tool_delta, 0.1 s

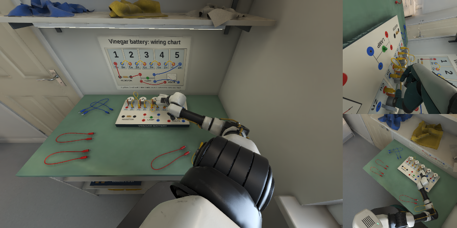R -55 546 629, 3 73 68, -99 -6 11, 12, tips 17 28 106, 18 66 108, 6 43 74, -10 40 66, -21 39 60. Base. Head -50 45. Camera 1483, 1 72 70, 100 -1 0

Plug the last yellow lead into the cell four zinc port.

R494511481511516530501t500500500m500500500r500500500l500500500 B500500500
